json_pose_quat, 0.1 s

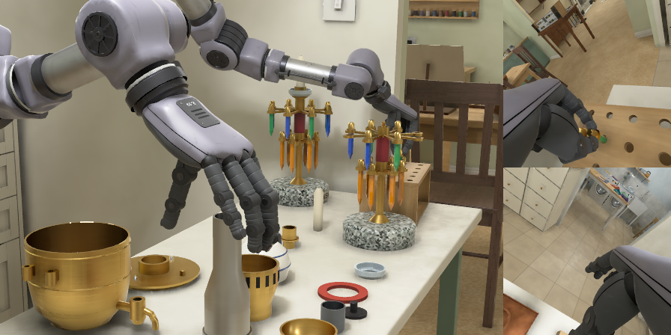R 600 -440 270, 0 0 -100, 100 0 0, 96, tips 15 -12 123, 26 105 124, 5 106 125, -16 106 122, -40 102 103. L 457 666 145, 0 0 -100, -62 -78 -1, 0, tips 14 -34 124, 21 -55 125, 5 -44 71, -11 -40 63, -27 -37 56. Base. Camera 989 -1107 506, -45 86 -22, 88 47 1
{"right": {"position": [0.600, -0.440, 0.270], "rotation": [0.000, 0.707, 0.707, 0.000], "gripper": 0.096, "thumb": [0.015, -0.012, 0.123], "index": [0.026, 0.105, 0.124], "middle": [0.005, 0.106, 0.125], "ring": [-0.016, 0.106, 0.122], "little": [-0.040, 0.102, 0.103]}, "left": {"position": [0.457, 0.666, 0.145], "rotation": [0.003, -0.945, 0.328, -0.001], "gripper": 0.000, "thumb": [0.014, -0.034, 0.124], "index": [0.021, -0.055, 0.125], "middle": [0.005, -0.044, 0.071], "ring": [-0.011, -0.040, 0.063], "little": [-0.027, -0.037, 0.056]}, "base": [0.000, 0.000, 0.000]}

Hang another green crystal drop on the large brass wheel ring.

{"left": {"position": [0.459, 0.664, 0.186], "rotation": [0.002, -0.944, 0.329, 0.000], "thumb": [0.017, -0.048, 0.120], "index": [0.019, -0.042, 0.119], "middle": [0.005, -0.044, 0.068], "ring": [-0.011, -0.040, 0.060], "little": [-0.027, -0.037, 0.054]}}
